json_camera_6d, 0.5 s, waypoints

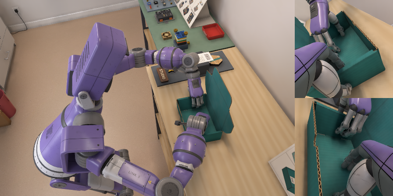R 247 147 1173, 11 62 77, 43 -73 53, 58, tips 15 10 124, 20 82 126, 4 85 125, -13 86 122. L 236 20 1258, 10 63 77, -20 -75 63, 23, tips 15 -32 122, 21 -69 125, 4 -71 124, -12 -70 121. Base. Camera 1898, -10 -63 -77
{"right": {"position": [0.247, 0.147, 1.173], "rotation": [-0.898, -0.272, 0.345, 0.426, -0.733, 0.530], "gripper": 0.058, "thumb": [0.015, 0.010, 0.124], "index": [0.020, 0.082, 0.126], "middle": [0.004, 0.085, 0.125], "ring": [-0.013, 0.086, 0.122]}, "left": {"position": [0.236, 0.020, 1.258], "rotation": [-0.975, 0.215, -0.052, -0.198, -0.747, 0.634], "gripper": 0.023, "thumb": [0.015, -0.032, 0.122], "index": [0.021, -0.069, 0.125], "middle": [0.004, -0.071, 0.124], "ring": [-0.012, -0.070, 0.121]}, "base": [0.000, 0.000, 0.000]}

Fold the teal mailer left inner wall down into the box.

{"right": {"position": [0.247, 0.152, 1.178], "rotation": [-0.898, -0.273, 0.344, 0.427, -0.727, 0.538], "gripper": 0.061, "thumb": [0.015, 0.009, 0.124], "index": [0.021, 0.085, 0.126], "middle": [0.004, 0.085, 0.125], "ring": [-0.013, 0.086, 0.122]}, "left": {"position": [0.235, 0.016, 1.258], "rotation": [-0.975, 0.215, -0.052, -0.198, -0.746, 0.635], "gripper": 0.004, "thumb": [0.016, -0.048, 0.119], "index": [0.020, -0.053, 0.121], "middle": [0.004, -0.063, 0.123], "ring": [-0.012, -0.068, 0.121]}, "base": [0.000, 0.000, 0.000]}
